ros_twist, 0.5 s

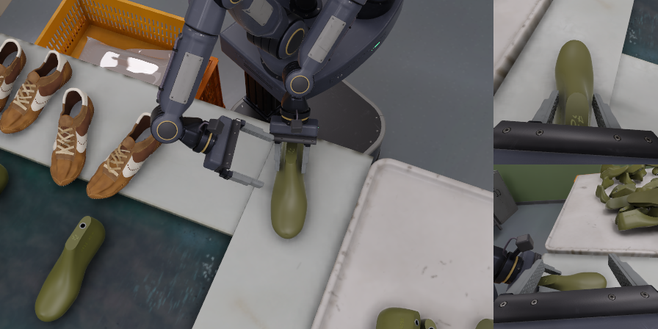R 283 -460 241, 73 52 -45, 57 -82 -3, 102. L 284 -371 81, 39 -47 -79, -77 -64 0, 53. Camera 759 -879 1534, -34 27 -90, 68 73 -4

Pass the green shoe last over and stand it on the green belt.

right_twist: {linear: {x: 0.000, y: 0.017, z: -0.048}, angular: {x: -0.10, y: 0.09, z: 0.11}}
right_gripper: {position: 0.102}
left_twist: {linear: {x: 0.020, y: 0.001, z: 0.045}, angular: {x: -0.02, y: 0.00, z: -0.50}}
left_gripper: {position: 0.044}
